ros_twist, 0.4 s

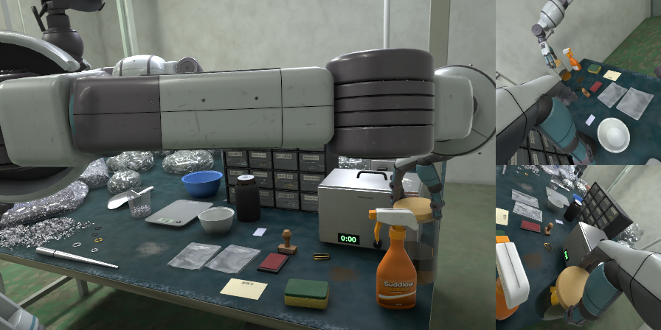R 843 -112 922, 9 2 -100, -14 99 0, 91, tips 21 5 154, 29 118 157, 6 116 154. L 496 419 1019, -1 0 -100, -43 90 0, 119, tips 21 14 152, 30 -128 154, 6 -130 154. Camera 209 -842 1293, 29 92 -27, 95 -32 -7

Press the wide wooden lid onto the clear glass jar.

right_twist: {linear: {x: 0.009, y: 0.001, z: -0.016}, angular: {x: -0.02, y: 0.17, z: 0.00}}
right_gripper: {position: 0.076}
right_thumb: {thumb_x: 0.000, thumb_y: 0.000, thumb_z: 0.000}
right_index: {index_x: 0.000, index_y: 0.000, index_z: 0.000}
right_middle: {middle_x: 0.000, middle_y: 0.000, middle_z: 0.000}
left_twist: {linear: {x: 0.000, y: 0.000, z: 0.000}, angular: {x: 0.00, y: 0.00, z: 0.00}}
left_gripper: {position: 0.119}
left_thumb: {thumb_x: 0.000, thumb_y: 0.000, thumb_z: 0.000}
left_index: {index_x: 0.000, index_y: 0.000, index_z: 0.000}
left_middle: {middle_x: 0.000, middle_y: 0.000, middle_z: 0.000}
